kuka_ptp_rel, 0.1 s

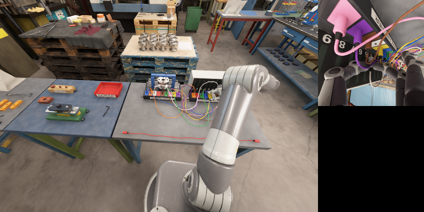R joints 9 48 -40 82 46 106 111, 701 -183 104, 43 65 -63, -83 56 0, 7, tips 0 -16 158, 30 95 177, 0 14 161, -30 96 176. Torso joints 673. Base. Camera 17 167 677, 63 9 -77, 14 -99 0

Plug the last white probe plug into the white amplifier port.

PTP_REL {A1 1.61, A2 0.97, A3 1.70, A4 -2.26, A5 -3.07, A6 2.43, A7 -2.73}
GRIP(0.0)
